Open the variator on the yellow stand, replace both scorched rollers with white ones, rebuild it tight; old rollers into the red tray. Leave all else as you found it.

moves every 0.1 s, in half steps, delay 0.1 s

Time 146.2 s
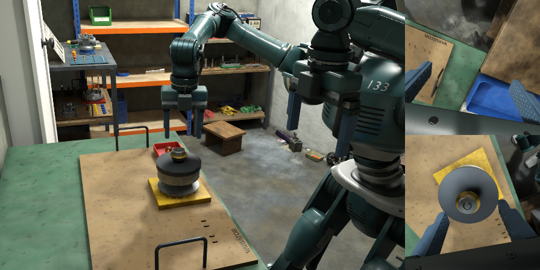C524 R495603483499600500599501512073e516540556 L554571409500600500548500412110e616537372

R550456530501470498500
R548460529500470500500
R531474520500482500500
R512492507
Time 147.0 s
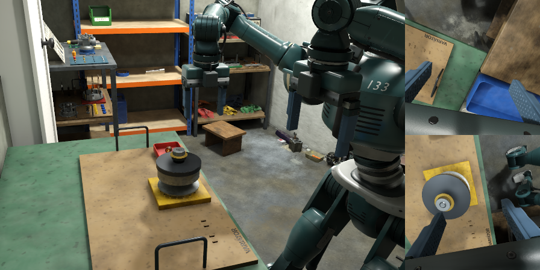C524 R507592490500600500594500534080e520538565 L554571409500600500548500412110e616537372

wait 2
R500500500500498500500
hold
R498500499500500500500
hold
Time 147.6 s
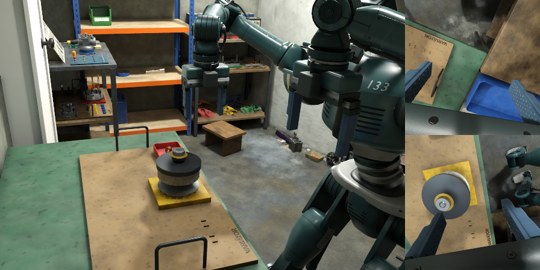C524 R507592490500600500594500535080e520538565 L554571409500600500548500412110e616537372

hold
hold
hold
hold
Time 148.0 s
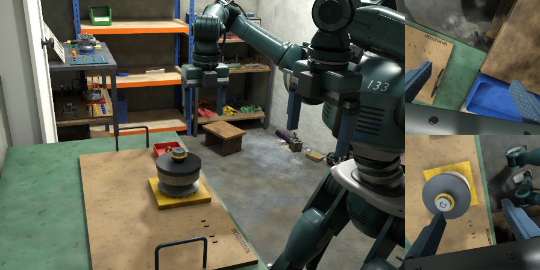C524 R507592490500600500594500535080e520538565 L554571409500600500548500412110e616537372

hold
hold
hold
hold
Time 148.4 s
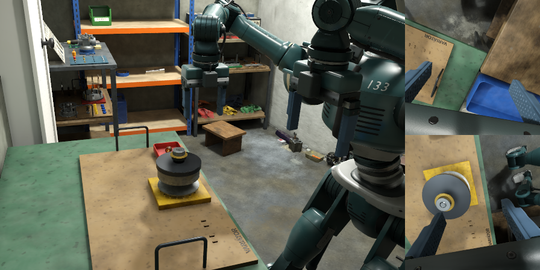C524 R507592490500600500594500535080e520538565 L554571409500600500548500412110e616537372

done
